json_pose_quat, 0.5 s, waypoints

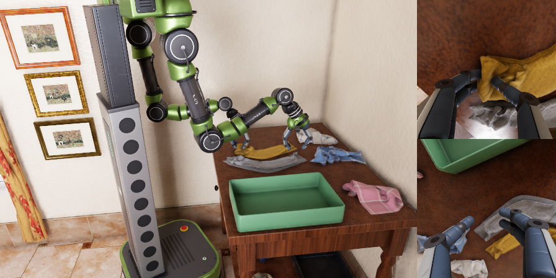R 539 -339 903, 0 0 -100, -78 62 0, 43, tips 0 -31 145, 12 30 147, -12 30 146. L 454 -19 789, 1 -2 -100, 55 -83 3, 15, tips 0 17 145, 12 -16 146, -12 -15 147. Base. Camera -327 -1252 1542, 39 81 -43, 89 -46 -5
{"right": {"position": [0.539, -0.339, 0.903], "rotation": [0.000, 0.434, -0.901, 0.000], "gripper": 0.043, "thumb": [0.000, -0.031, 0.145], "index": [0.012, 0.030, 0.147], "middle": [-0.012, 0.030, 0.146]}, "left": {"position": [0.454, -0.019, 0.789], "rotation": [0.014, 0.958, 0.287, 0.003], "gripper": 0.015, "thumb": [0.000, 0.017, 0.145], "index": [0.012, -0.016, 0.146], "middle": [-0.012, -0.015, 0.147]}, "base": [0.000, 0.000, 0.000]}

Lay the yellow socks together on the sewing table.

{"right": {"position": [0.539, -0.339, 0.902], "thumb": [0.000, -0.030, 0.145]}, "left": {"position": [0.456, -0.020, 0.794], "rotation": [-0.099, 0.953, 0.285, -0.029], "gripper": 0.000, "thumb": [0.000, 0.009, 0.142], "index": [0.012, -0.010, 0.144], "middle": [-0.012, -0.008, 0.144]}}
